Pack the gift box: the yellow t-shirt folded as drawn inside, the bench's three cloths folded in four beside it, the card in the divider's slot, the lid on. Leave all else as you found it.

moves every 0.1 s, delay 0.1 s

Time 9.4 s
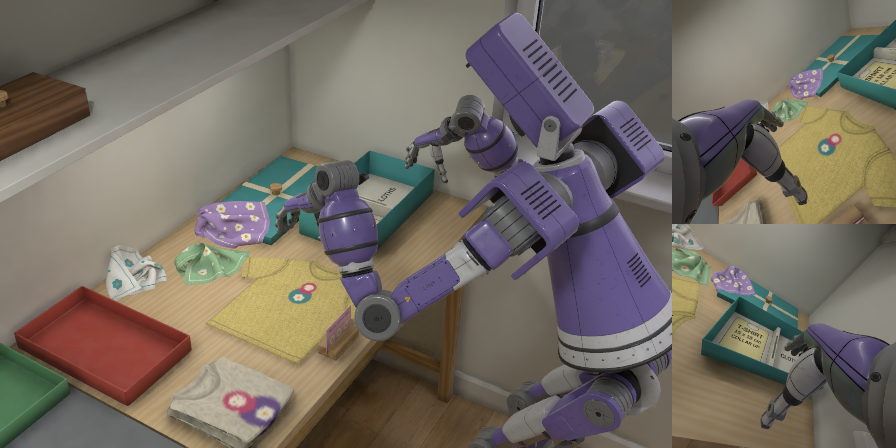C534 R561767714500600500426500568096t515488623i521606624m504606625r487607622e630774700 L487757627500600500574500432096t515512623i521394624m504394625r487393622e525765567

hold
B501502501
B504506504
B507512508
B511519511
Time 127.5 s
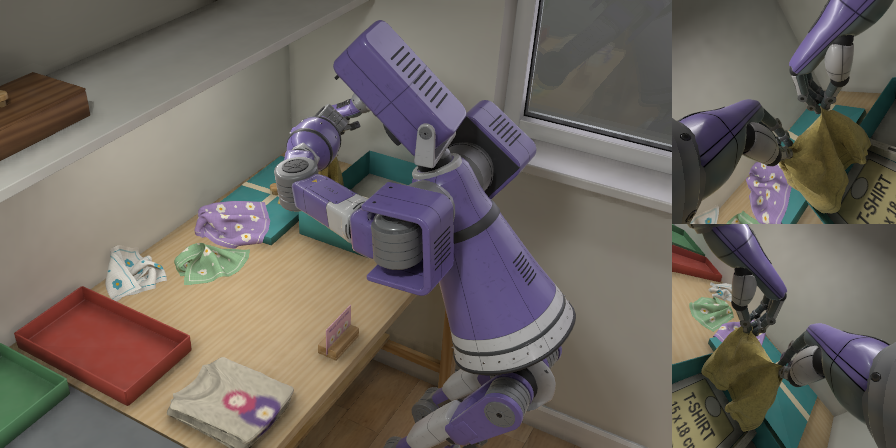C534 R498767751480598501402480507000t515552621i521563625m504552623r488555621e592751719 L483767730489598517553520418000t517456624i523443625m505446626r487450622e482725628

R501519499500500498500 L501519499
R502518499 L502518499499500500500
R503516498500500499500 L503515498498500500500
R504514497500500499500 L505514497498500499500
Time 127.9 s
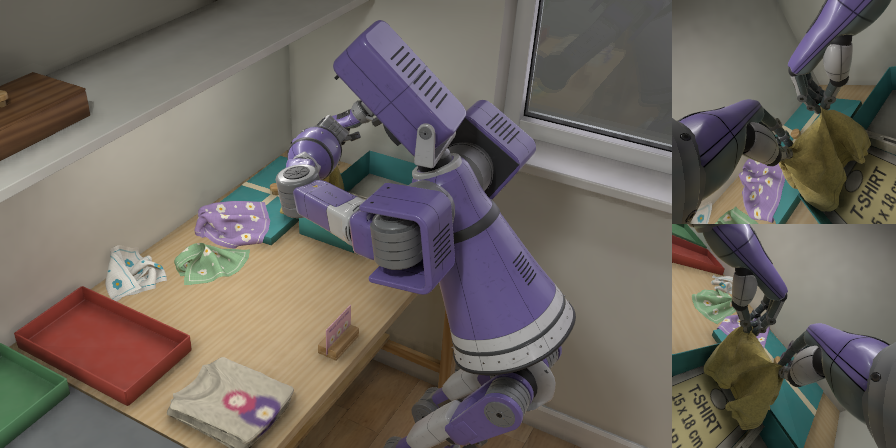C534 R499775751482598501402482507000t515552621i521563625m504552623r488555621e593754718 L483775730490598515553518417000t517456624i523443625m505446626r487450622e483729628

R507513495500500498500 L508513495
R511511493 L511512493499500499500
R514510491500500499500 L514511491
R516510490500500499500 L515509491499500499500
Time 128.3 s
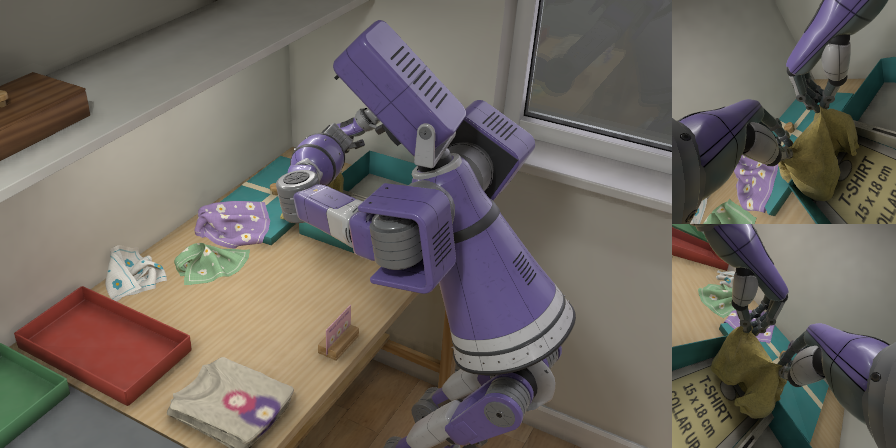C534 R502780748484599501402484507000t515552621i521563625m504552623r488555621e597755717 L487780727491599513553516417000t517456624i523443625m505446626r487450622e483732628

R515509490500500498500 L515508490498500499500
R515508490 L515508490498500499500
R515507490499500498500 L515508491498500499500
R515507491499500498500 L515507491498500499500
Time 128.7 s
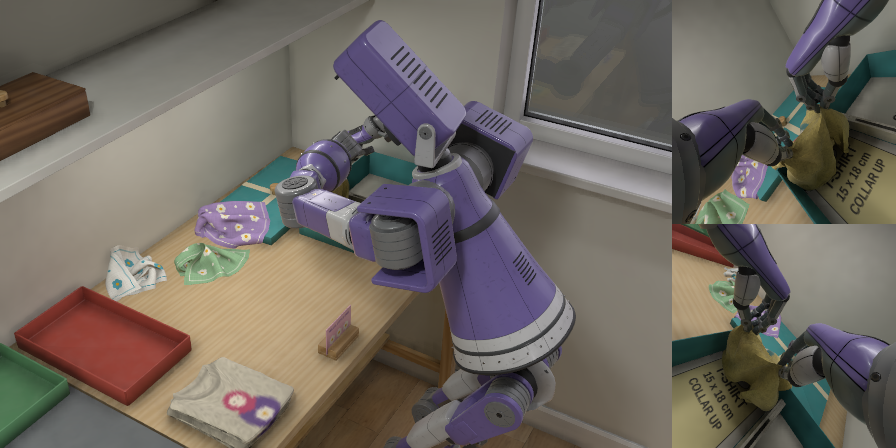C534 R508783744486599501401486507000t515552621i521563625m504552623r488555621e605755715 L493783724492599512554514417000t517456624i523443625m505446626r487450622e483735626

R514507491500500498500 L515507491498500499500
R514507491500500498500 L515507491498500499500
R513505491500500498500 L513505492498500499500
R512505492499500498500 L512504492498500499500
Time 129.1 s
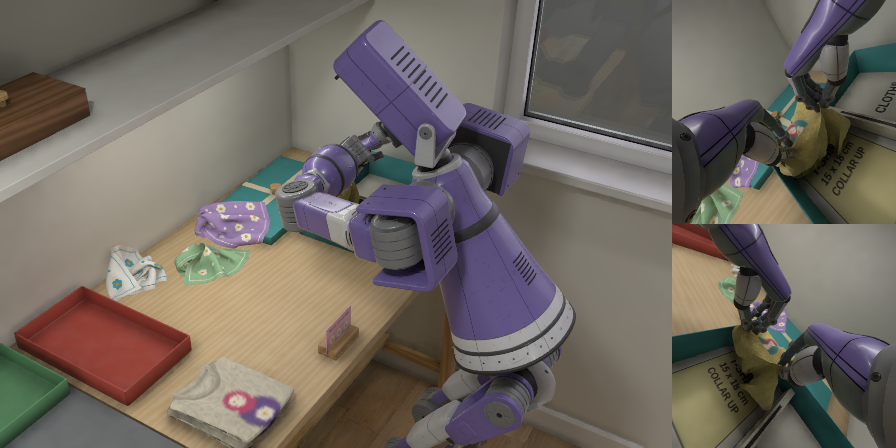C534 R515786740489599501401489508000t515552621i521563625m504552623r488555621e611753713 L500786720494599509554511417000t517456624i523443625m505446626r487450622e483737626

R510503494499500498500 L510503494
R507502496 L507502496499500499500
R504501497 L504501498
L502500499
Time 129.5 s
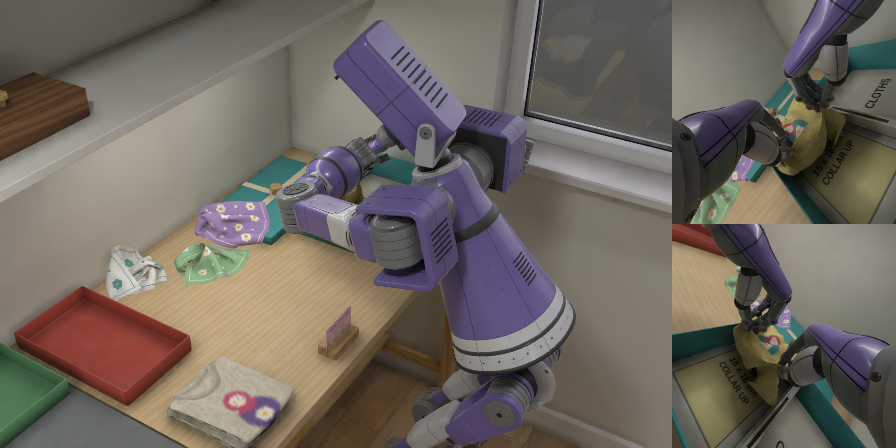C534 R519787738491600500401491508000t515552621i521563625m504552623r488555621e615752712 L503787717495600507554509416000t517456624i523443625m505446626r487450622e483738626

hold
L500500500
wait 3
R502501499500500499500 L502501498
R505503497500500498500 L505503497499500499500
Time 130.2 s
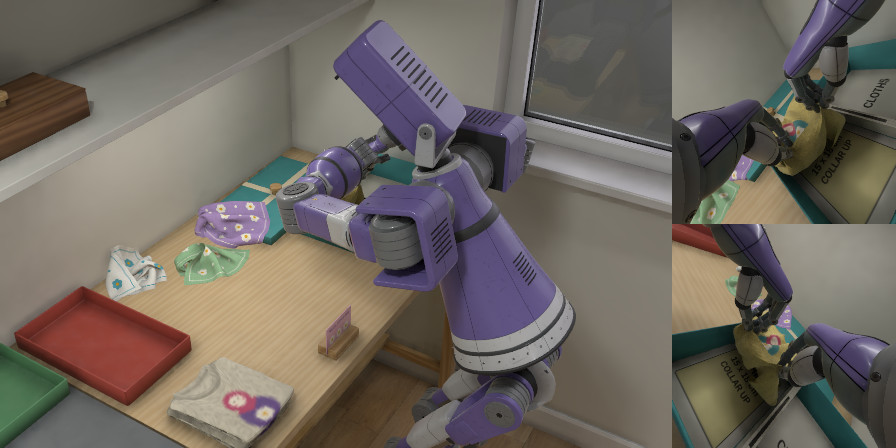C534 R519788738491600500401491508000t515552621i521563625m504552623r488555621e616752712 L504788717495600507554509416000t517456624i523443625m505446626r487450622e483739626

R508505495500500498500 L508505495498500499500
R510506493500500497500 L511506494498500499500e502500502
R511507492500500497500 L512507493497500498500
R512507492500500497500 L512507493497500498500
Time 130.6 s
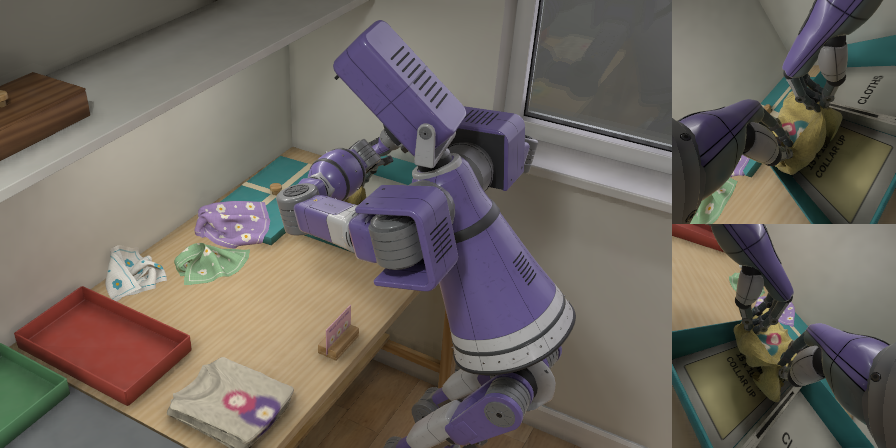C534 R522789736494600500400494508000t515552621i521563625m504553623r488555621e618751711 L507789715496600505554506416000t517456624i523443625m505446626r487450622e484739626

R512508492500500497500 L512508492497500498500
R512508492500500496500 L512508492497500498500
R511507492499500496500 L512507493497500498500
R512507493499500496500 L512508493497500498500
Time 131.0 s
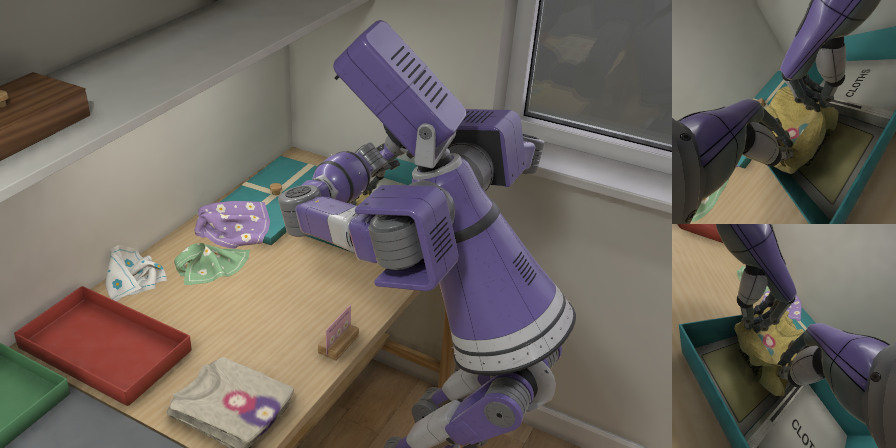C534 R527792733498600500400498508000t515552621i521563625m504553623r488555621e622751709 L511792712499600502554502416000t517456624i523443625m505446626r487450622e485741626

R512508493499500496500 L512508493496500498500
R511508492500500496500 L512508493496500498500
R510508493500500496500 L511507494497500498500
R509507494500500496500 L509507494497500498500
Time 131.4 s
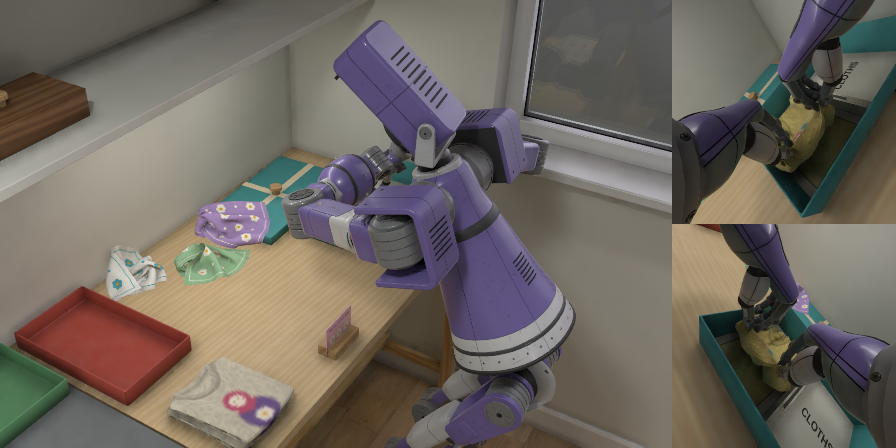C534 R532796729504600500400504508000t515553621i521563625m504553623r488555621e625751707 L517796709502600496554496416000t517456624i523443625m505446626r487450622e487743627

R508505495 L507505495498500498500e504510499
R505504496500500498500 L505504497498500499500e504511498
R503503498 L503502498e503507499
hold
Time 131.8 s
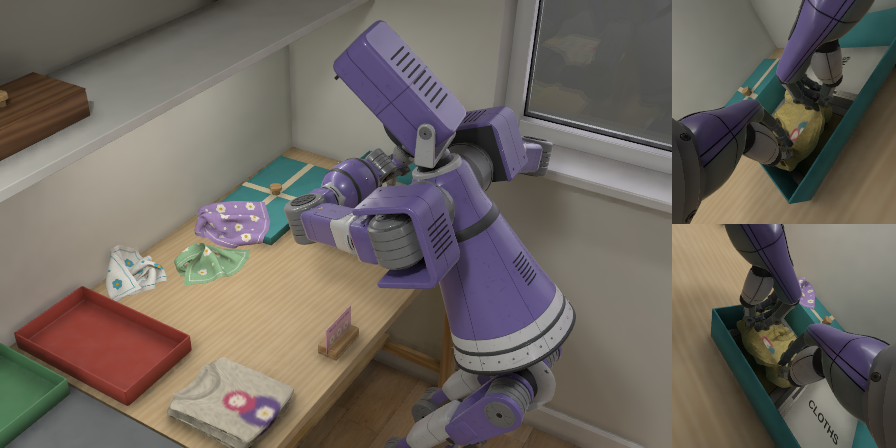C534 R536798727508600499401508508000t515553621i521563625m504553623r488555621e626751706 L520798707505600493554492416000t517456624i523443625m505446626r487450622e488747626

L500500500
hold
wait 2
R500503500500500499500 L500503500499500499500
R500506500499500498500 L500507500498500498500
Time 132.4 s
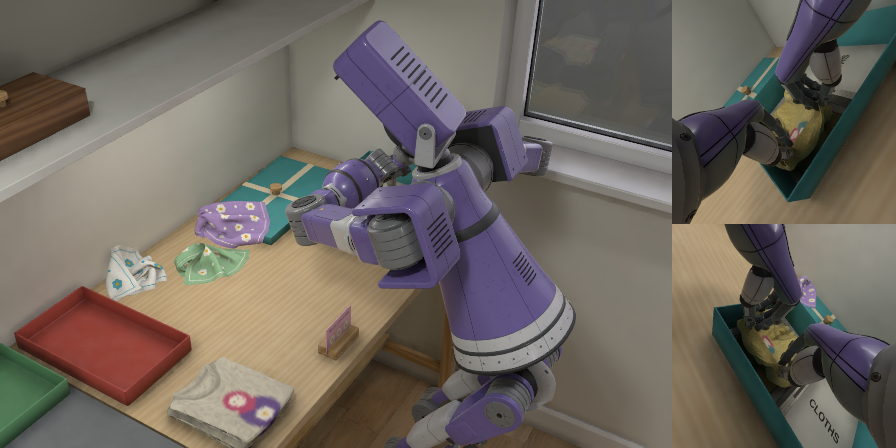C534 R536798727509600500401509508000t515553621i521563625m504553623r488555621e626751706 L520798706504600492554491416000t517456624i523443625m505446626r487450622e489747626

R500508500499500497500 L500509500498500498500
R500508500500500497500 L500508500498500499500
R500508500500500497500 L500508500497500499500
R500508500500500497500 L500508500497500498500
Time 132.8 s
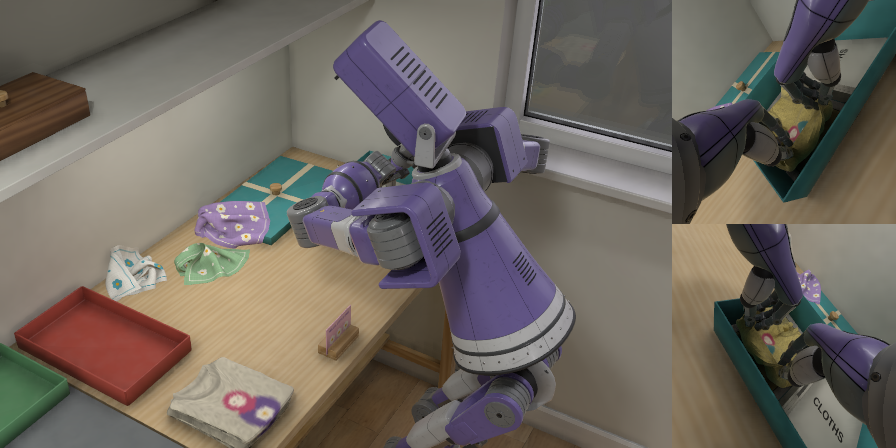C534 R536802727513599499401513508000t515553621i521563625m504553623r488555621e625750707 L520802706507599489554487417000t517456624i523443625m505446626r487450622e490748626

R500508501500500497500 L500508500498500498500
R500508501500500497500 L500507500498500498500
R500505500 L500504500
hold
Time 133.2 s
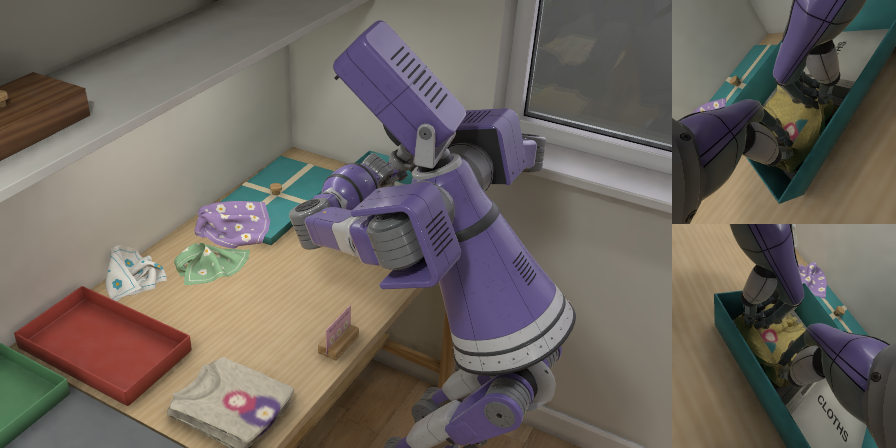C534 R536805727517598499402517508000t515553621i521563625m504553623r488555621e623750708 L521805706509598485553483417000t517456624i523443625m505446626r487450622e491750627

L500500500
hold
Lt502471485
R499500500t502511494i499486496m500501500r500503500 L499500500t501480490i497511495m500506496r500496500
R498500500t501491501i499495499m500507502r500507500 L499500501t499499498i498501499m499496499r500490500
R498499501t501481503i499501500m500512502r500509500 L498499502t498513500i498493500m499490499r501491499
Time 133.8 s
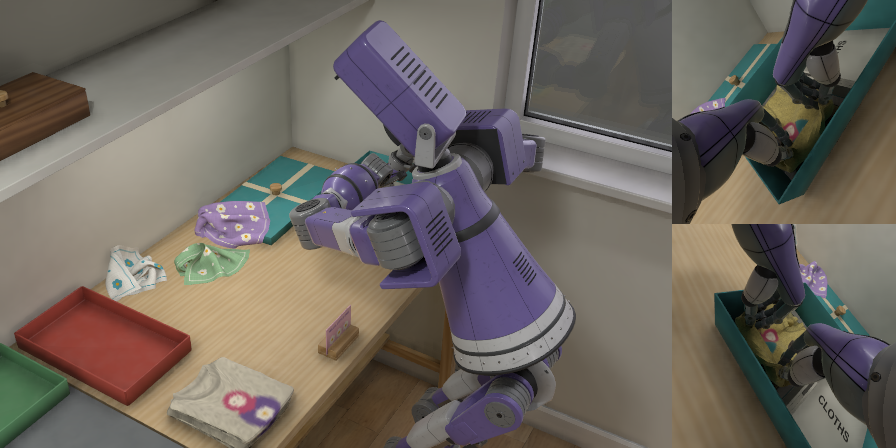C534 R536805727517599499402517508000t515553621i522563625m504553623r488556621e623750709 L521805706509598486553483417000t517456624i523443625m505446626r487450622e491750627

R498499501t500477503i499503500m500510502r500508500 L499499502t499515501i499493500m500490500r500489500
R498499501t500479502m500507501 L499499502t499515502i500492501m500492501
R498500500t499491501 L499500502t500506501i500497501m500497501
R497500501 L498500502t500501500
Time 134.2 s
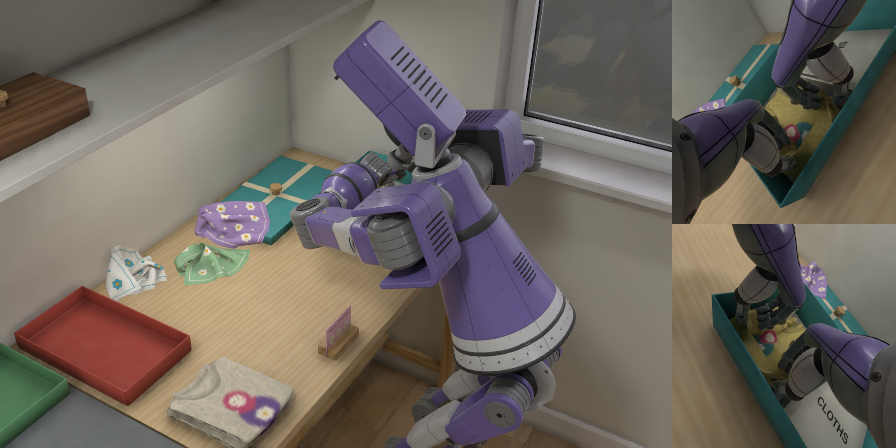C534 R535805727517598499402517508022t515528624i521565625m504565625r488566621e622750709 L520805707510598485553483417021t515471625i521435625m504435625r487436622e491749627

Rt500501500 L498500502i500501500m500501500
R498499501 L498499502
R498499500t500501500
L499500501
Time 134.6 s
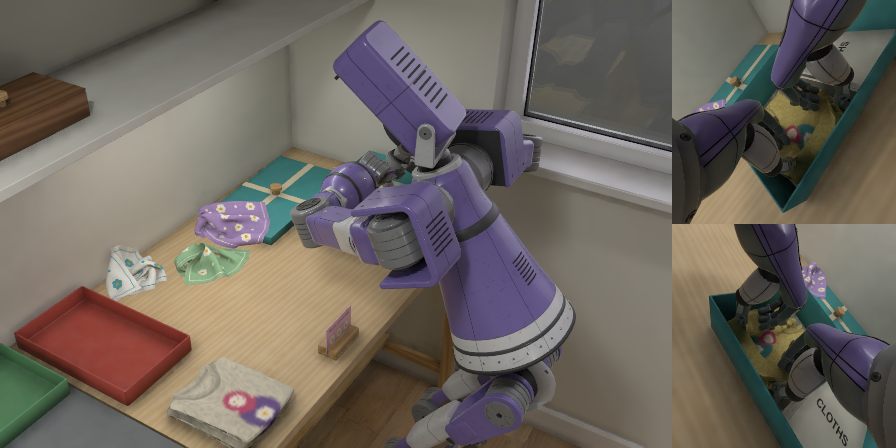C534 R534805728517598499402517508023t515528624i521566626m504566625r488566621e621750709 L519805708509598485553483417021t515471624i521435626m504436626r487436622e491749627

hold
hold
hold
R500496500500500501500 L500495500501500501500
R500490500 L500490500
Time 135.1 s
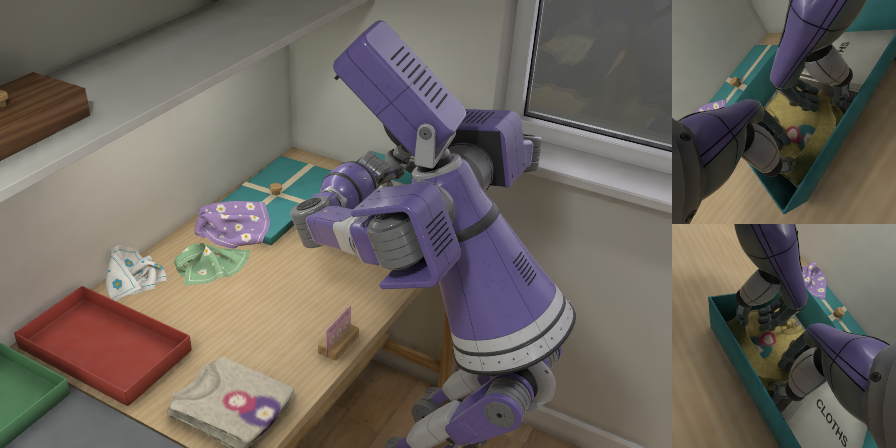C534 R534804728517599499402517508022t515528624i521566626m504566625r488566621e621750710 L519805708509598486553483417021t515471624i521435626m504436625r487436622e492749627

R500484501500500502500 L500484500502500501500
R499481501500500503500 L499481500502500502500
R498478501500500504500 L498477500503500502500e493488500
R498477502500500504500 L497477500503500502500e492487500
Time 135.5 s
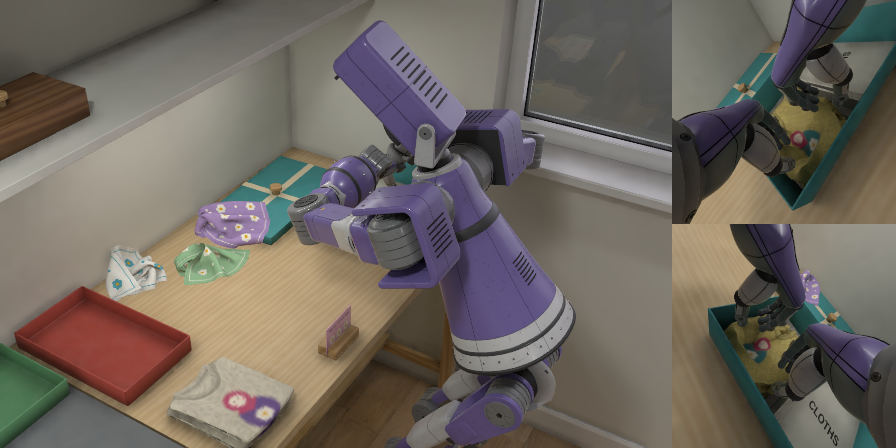C534 R534799728514599499401514508022t515528624i521566626m504566625r488566621e622748710 L519799708507599488554486417020t515471624i521435626m504436625r487435622e490747627

R497477503501502504500 L495477499503499502500
R496476504501505503500 L492477498503498502500
R494476506501507503500 L487476495503497502500
R491476508500507503500 L483476492503497502500e483483493
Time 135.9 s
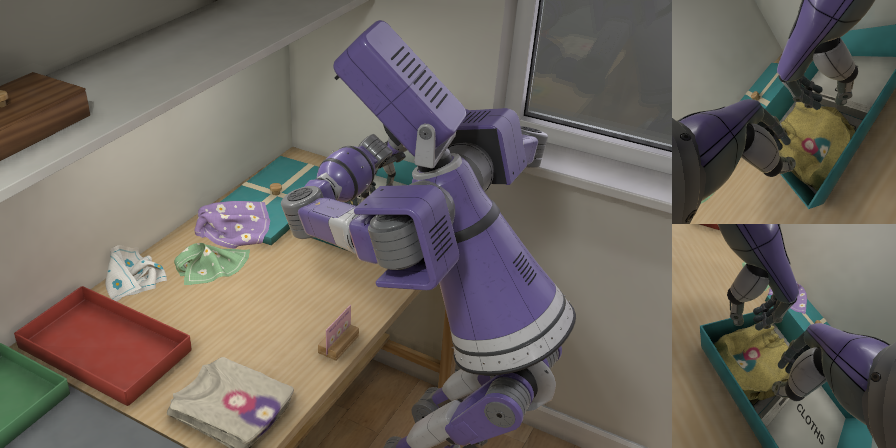C534 R532788729508600499401508512022t515528624i521566626m504566625r488566621e623747710 L516788708504600494556492417020t515471624i521435626m504436625r487435622e486742627

R488477511500508504500 L477477489502497502500e478476489
R487477513501508503500 L474477487502497502500e477479486
R487478513501507503500 L472478486502498502500e478482484
R488481512501506503500 L475481486502498501500e479479483
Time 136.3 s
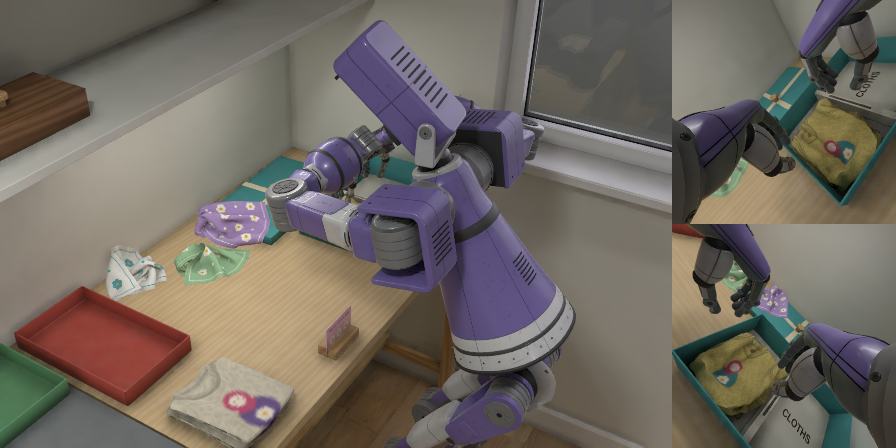C534 R527778734504600500403504523022t515528624i521566626m504566625r488566621e621742713 L506778703501600498559497420020t515471624i521435626m504436625r487435622e478735622

R489485510500505503500 L479485489502498501500e483481485
R491489508500504502500 L483489491
L491495495
R499498502
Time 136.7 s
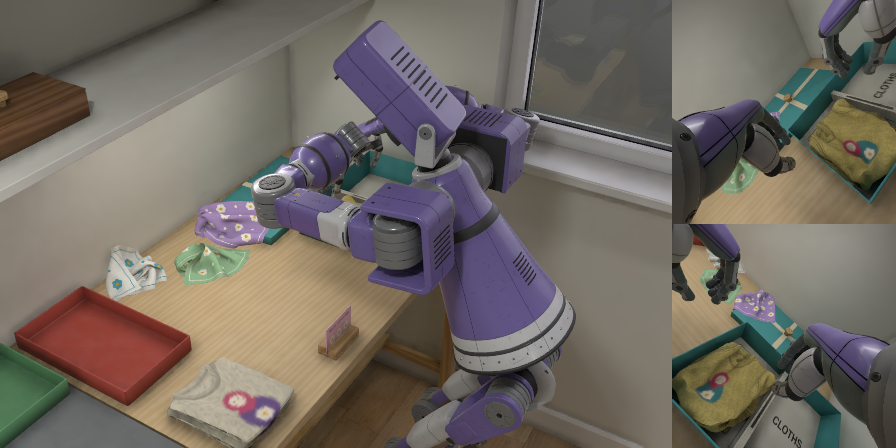C534 R523773737500600499404500529022t515528624i521566626m504566625r488566621e618737717 L498773699500600500561500421020t515471624i521435626m504436625r487435622e471728616

hold
R500500500
R499501498t500497500i500503500m500503500r500503500 L498500498t500502500i500498500m500497500r500497500
R497508492500502501500t500491500i500508500m500508500r500509500 L488497487t500505500i500495500m500495500r500495500
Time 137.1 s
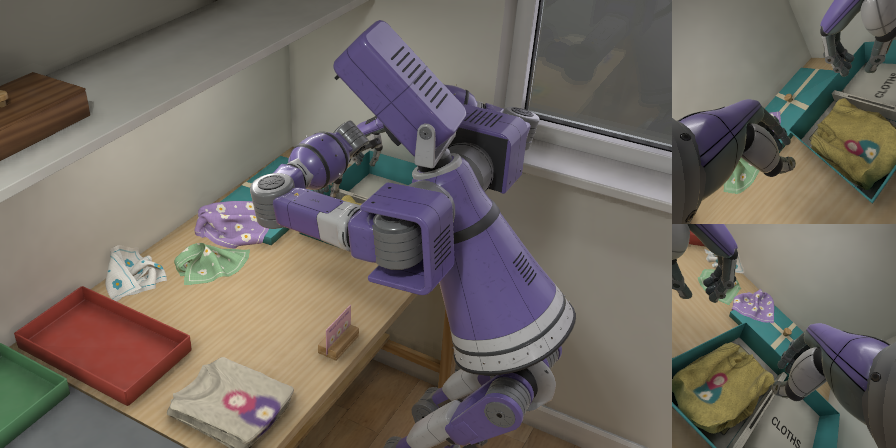C534 R523772738500600500405500530022t515528624i521566626m504566625r488566621e617737717 L498772699500600500561500421020t515471624i521435626m504436625r487435622e470728616

R495516485501505501500t500486500i500513500m500513500r500512500 L477495474500501501500
R493520482501506500500t500483500i500516500m500515500r500513501 L472493467500502500500
R493519482501506500500t500485500i500515500m500515500r500514500 L472493466500502500500e477495460
R494519483500506501500r500511500 L473495467500502500500e480494460
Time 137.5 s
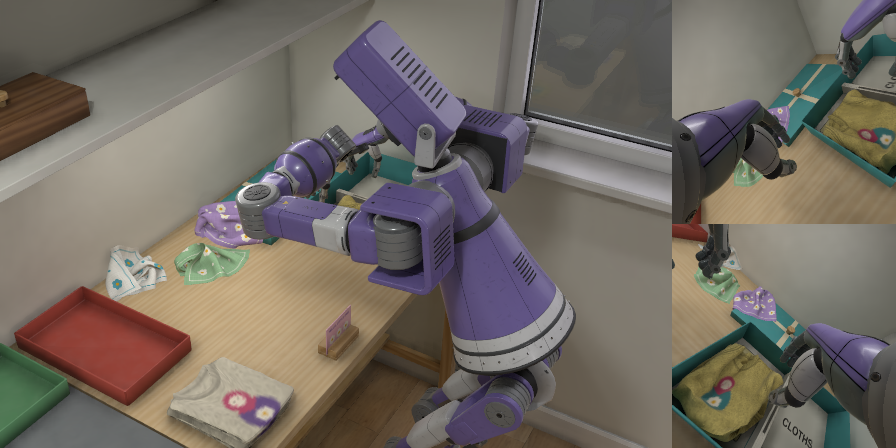C534 R520778732499600501407499536054t515512625i521581626m504581626r488580622e617740716 L489770688500600500560500420030t515476624i521431626m504431625r487431622e464728606

R495519484500506501500 L474496468500502500500
R496519486500506501500 L475496470500502500500
R496518488500506501500 L476496470499502500500
R497518490500506501500 L477497470499502500500
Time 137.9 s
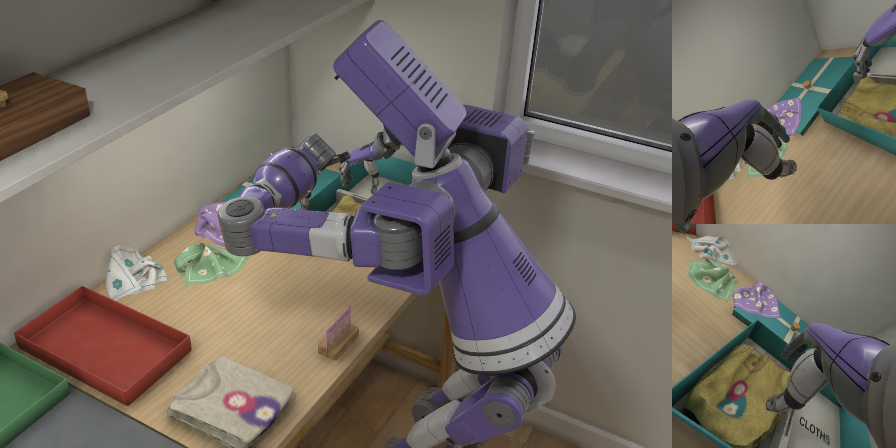C534 R518786726498600501410498544068t515505624i521588626m504588625r488589622e616747714 L478768675499600501557501418030t515476624i521431626m504431625r487431622e457726589

R497518492501506501500 L478498471499502500500
R498518494501506500500 L479499471500502499500e495497462
R499517497500505500500 L481499472500502499500e497496464
R500517499500503500500 L482500472500502500500e499497464
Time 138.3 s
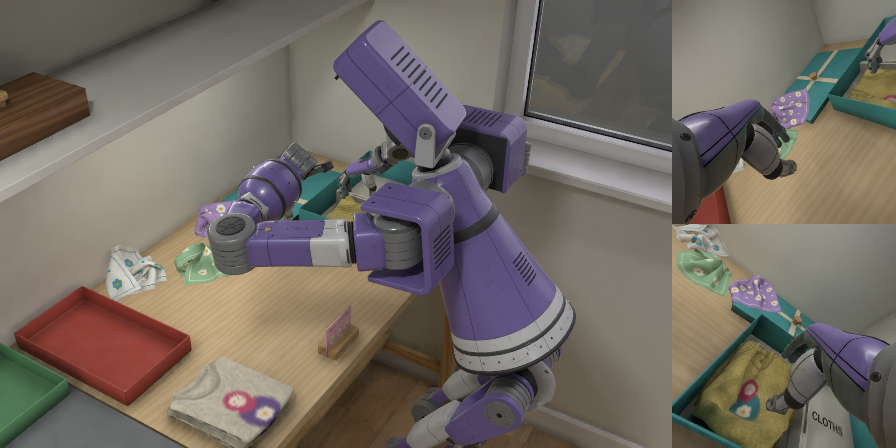C534 R517794723497600502414497552068t515505624i521588626m504588625r488589622e615754711 L469767663500600501555501416030t515476624i521431626m504431625r487431622e454726573

R500518500 L482501472500502500500
R500517500 L482502472500503500500
R500518500 L482502472
R500517500 L483502473499502500500
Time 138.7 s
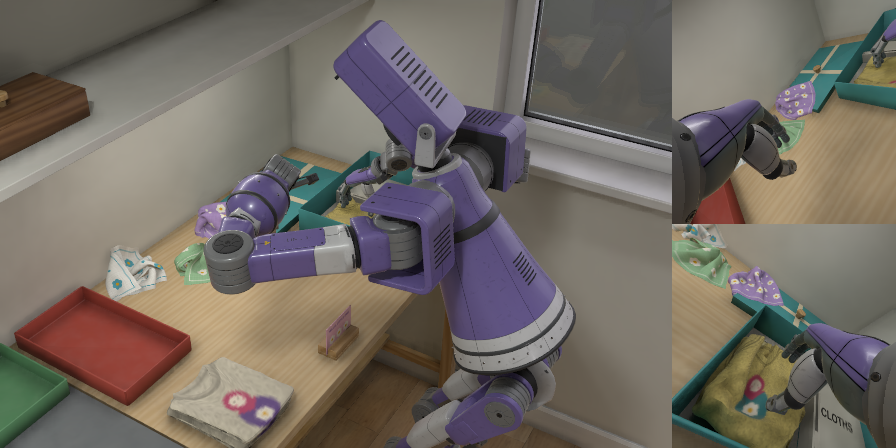C534 R517800723497600502415497553068t515505624i521588626m504588625r488589622e615759708 L462767652500600501552501415030t515476624i521431626m504431626r487431622e454725558

R500517500 L484503475499502500500
R500516500 L485504476500503500500
R500514500 L487503479
R500512500 L488503482500502500500
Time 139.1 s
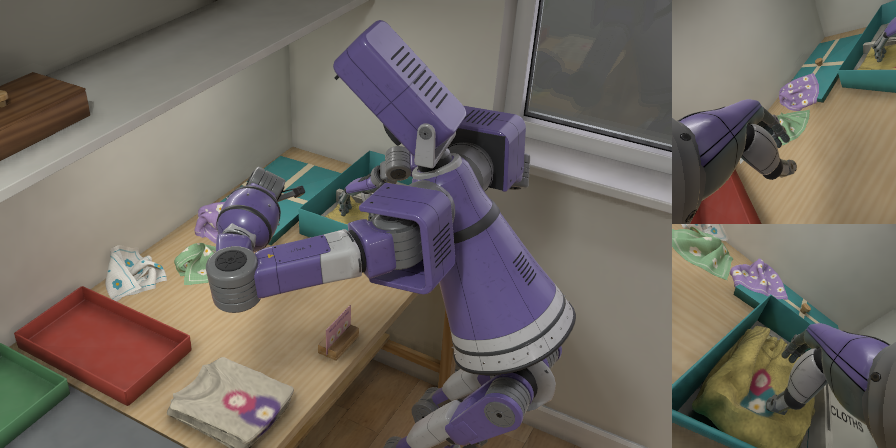C534 R517808723497600502415497553068t515505624i521588626m504588625r488589622e615762706 L455769640500600500549501413030t515476624i521431626m504431626r487431622e457726545

R500510500 L490503485
R500508500 L492503487500501500500
R500508500 L493503489
R500507500 L494503490
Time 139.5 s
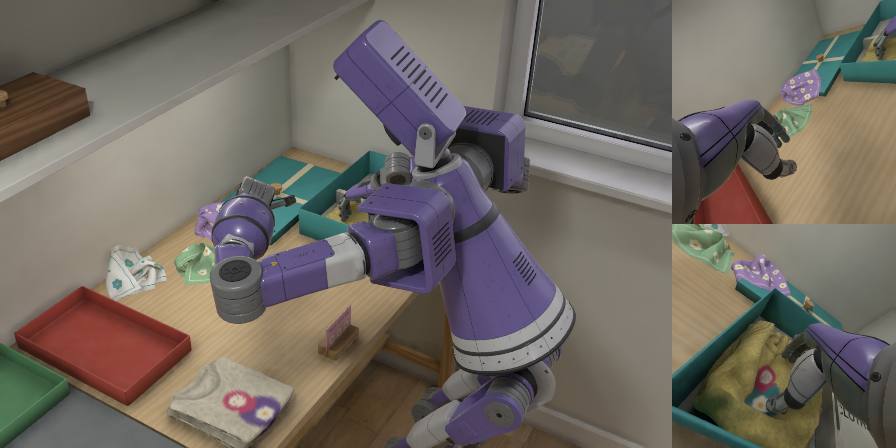C534 R517812723497600502415497553068t515505624i521588626m504588625r488589622e615764705 L451770634500600501547501412030t515476624i521431626m504431625r487431622e460726537

R500506500 L494503490
R500505500 L495503492
R500505500 L495503493
R500504500 L497503495
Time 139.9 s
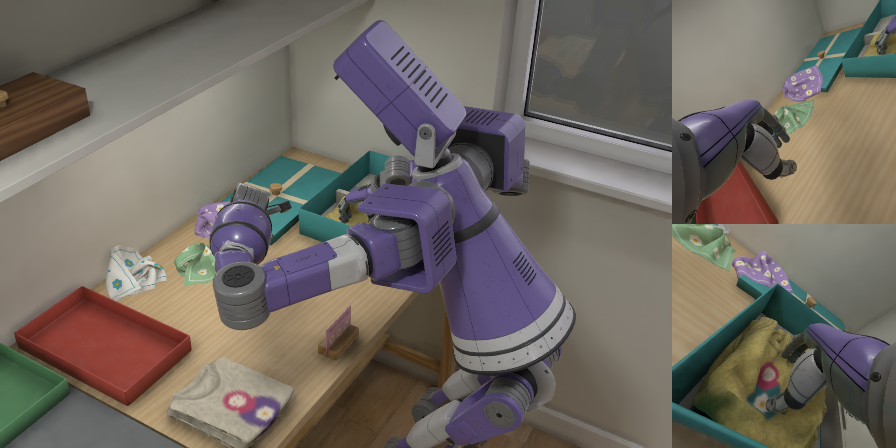C534 R517814723497600502415497553068t515505624i521588626m504588625r488589622e614765704 L449771630500600501547501412030t515476624i521431626m504431626r487431622e461726533

L498503497
hold
hold
hold
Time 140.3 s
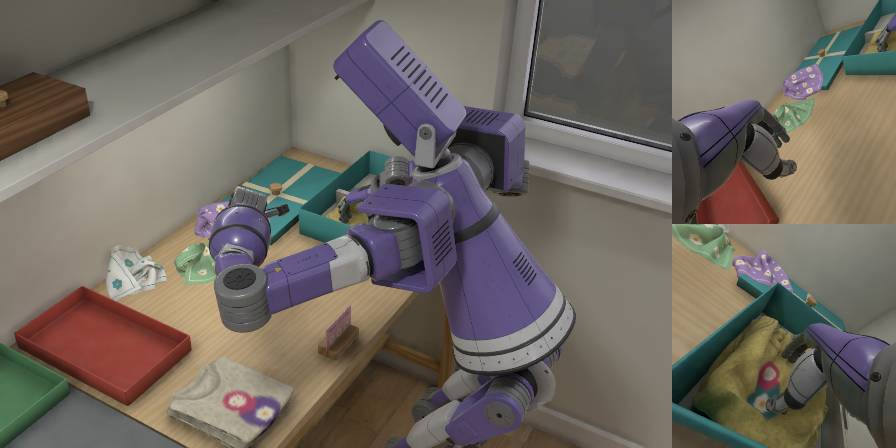C534 R517815723497600502415497553068t515505624i521588626m504588625r488589622e614765704 L448772629500600501547501412030t515476624i521431626m504431626r487431622e462726532

Rt500506500i500496500m500495500r500495500
hold
Rm500495500r500495500
Rt500506500i500496500m500495500r500495500
Ri500496500m500495500r500495500
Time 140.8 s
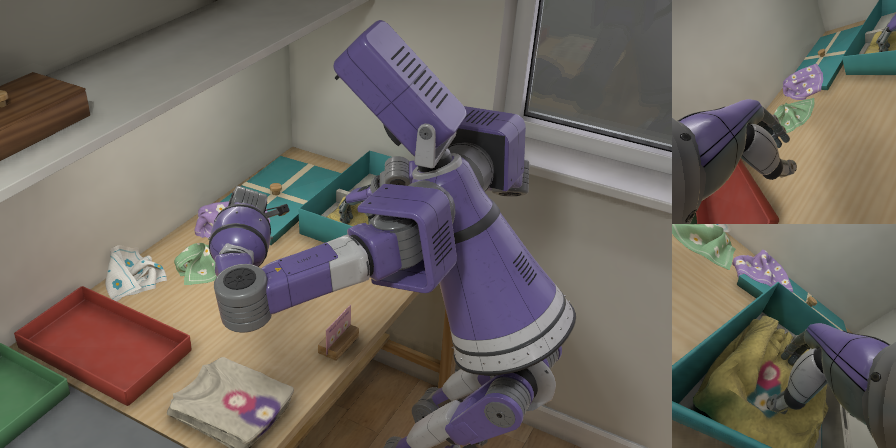C534 R517815723497600502415497553062t515507624i521585626m504584626r488584622e614765704 L448772629500600501547501412030t515476624i521431626m504431625r487431622e462726532

Ri500496500m500495500r500495500
Rt500506500i500495500m500495500r500495500
Ri500495500m500495500r500495500
Ri500495500m500494500r500495500
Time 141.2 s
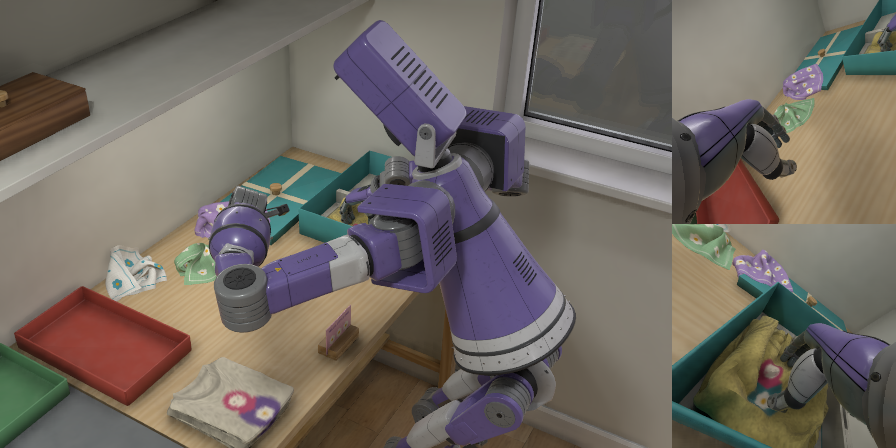C534 R517815723497600502415497553053t515510624i521579626m504577626r488577622e614765704 L448772629500600501547501412030t515476624i521431626m504431626r487431622e462726532

Rt500506500i500494500m500494500r500495500
Ri500494500m500494500r500495500
Ri500494500m500494500r500495500
Rt501506500i500494499m500494499r500495500
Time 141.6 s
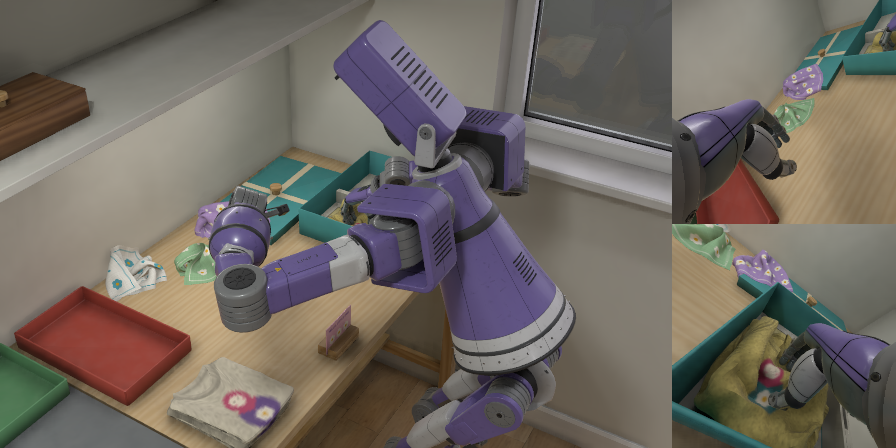C534 R517815723497600502415497553044t514512624i521572626m504570626r488571622e614765704 L448772629500600501547501412030t515476624i521431626m504431625r487431622e462726532

Rt501506500i501494499m500494499r500495500
Rt501506500i501495500m500494500r500495500
Rt500507500r500495500
Ri500496500m500495500r500495500
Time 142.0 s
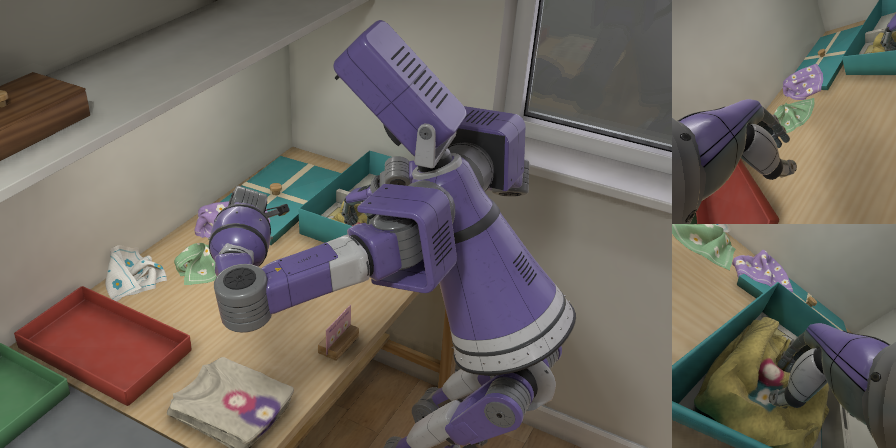C534 R517815723497600502415497553034t515515624i521565625m504563625r488564622e614765704 L448772629500600501547501412030t515476624i521431626m504431625r487431622e462726532

Rt500507500i500495500m500494500r500495500
Rt501507500i500495500m500494500r500494500
Rt501508500i500495500m500494500r500494500
Rt501508500i500494500m500494500r500494500
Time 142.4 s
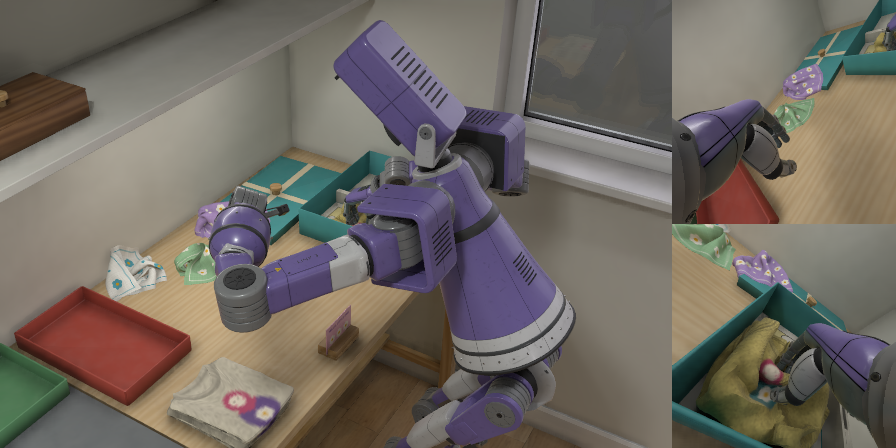C534 R517814723497600502415497553024t515519625i521560626m504557626r488558622e614765704 L448772629500600501547501412030t515476624i521431626m504431626r487431622e462726532

Rt500509500i500494500m500494500r500494500
R500503500t500509499i500494499m500494499r500494500
Rt500505499i500493499m500493499r500494499
Rr500495499
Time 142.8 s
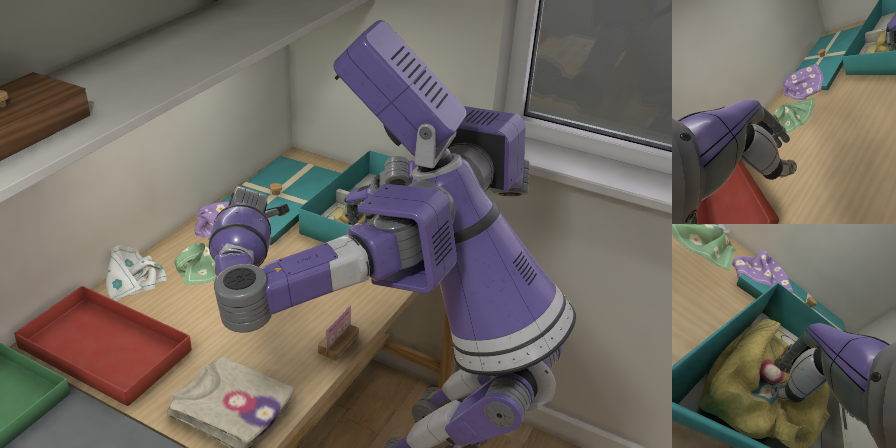C534 R517814723497600502415497553015t515524625i522555626m504552626r487552622e614765704 L448772629500600501547501412030t515476624i521431626m504431625r487431622e462726532

Ri499495499
Ri499495499
Rt501517496i499493497m500495497
Rt503530491i499487494m500492495
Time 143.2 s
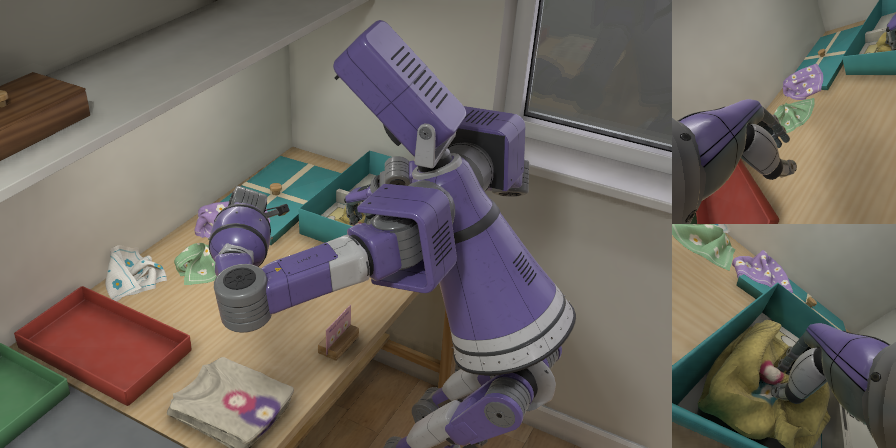C534 R517814723497600502415496553011t514523625i521550626m504549626r487547621e614765704 L448772629500600501547501412030t515476624i521431626m504431626r487431622e462726532

Rt504538486i498483491m501489494
hold
Ri497483492
Rt504535486i497482491
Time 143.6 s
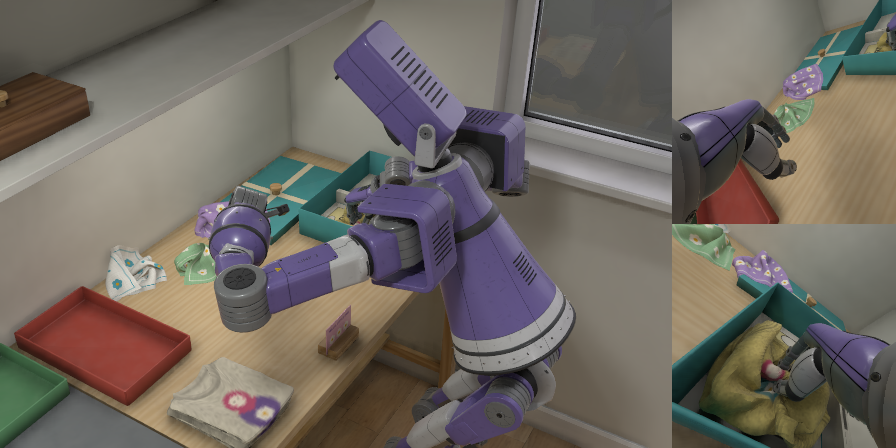C534 R517814723497600502415496553004t514530624i521549625m503548626r487547621e614765704 L448772629500600501547501412030t515476624i521431626m504431626r487431622e462726532

Ri498481491
Ri498480491
Rt505535486
Ri498480490
Rt505536485i498480490
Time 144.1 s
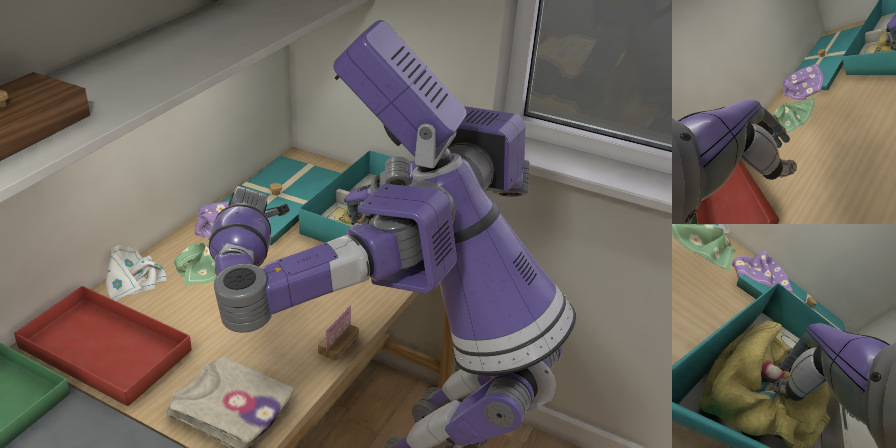C534 R517814723497600502415496553004t514530624i521548625m503549626r487547621e614765704 L448772629500600501547501412030t515476624i521431626m504431626r487431622e462726532

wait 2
R501501500
R500499500i498480490
R500497500
R500493500
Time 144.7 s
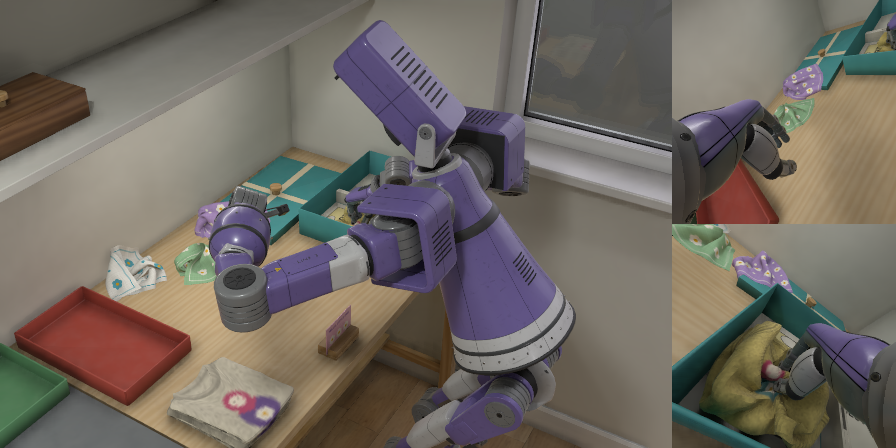C534 R517814723497600502415497553004t514530624i521549625m503549626r487547621e614765704 L448772629500600500547501412030t515476624i521431626m504431626r487431622e462726532

R500490501
R499489501
R499488500
R499486500
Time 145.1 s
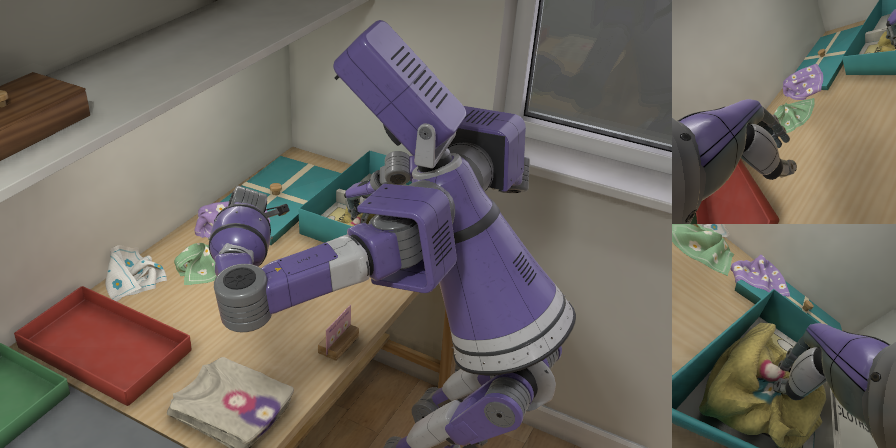C534 R517810723497600502415496553004t514530624i521549625m503549627r487547621e614763705 L448772629500600500547501412030t515476624i521431626m504431625r487431622e462726532

R499485501
R500485501
R499483500
R499482501
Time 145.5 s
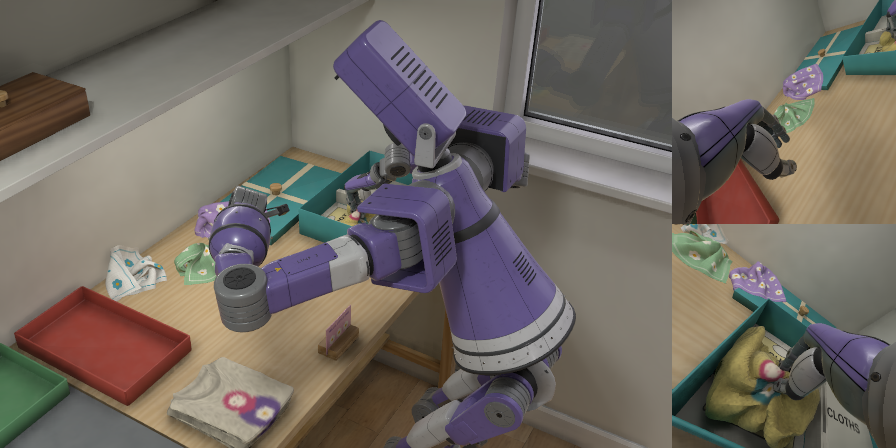C534 R517804723497600502415496553004t514530624i521549625m503549627r487547621e614761707 L448772629500600500547501412030t515476624i521431626m504431626r487431622e462726532

R499481501
R499480501
R499479501
R499479500
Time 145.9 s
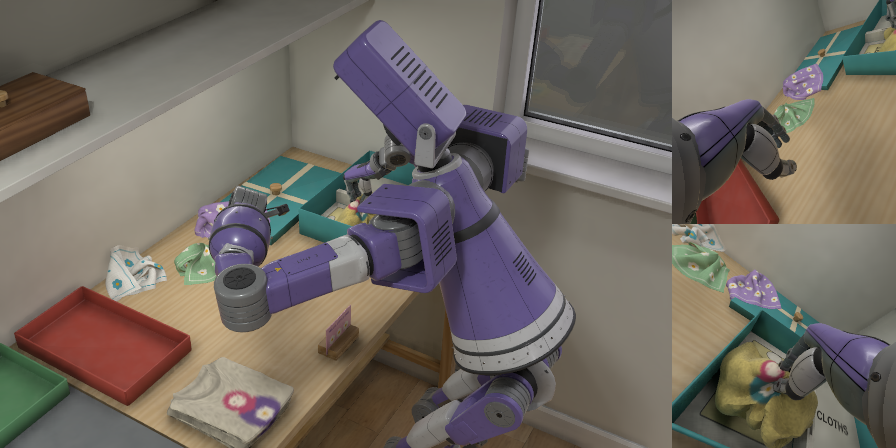C534 R516797723497600502415496553004t514530624i521549625m503549627r487547621e613758709 L448772629500600500547501412030t515476624i521431626m504431625r487431622e462726532

R499477500
R499475501
R499474501
R498475501
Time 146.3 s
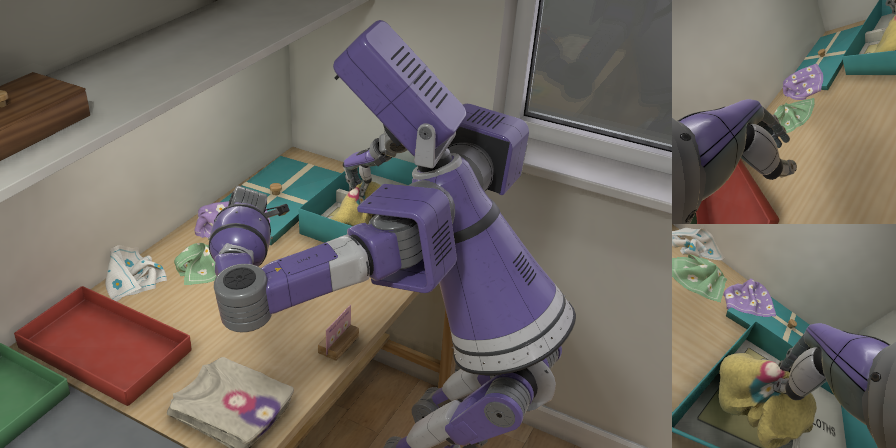C534 R516786724497600502415496553004t514530624i521549625m503549627r487547621e612754712 L448772629500600500547501412030t515476624i521431626m504431626r487431622e462726532

R498475501
R499477501
R500482500
R499487500
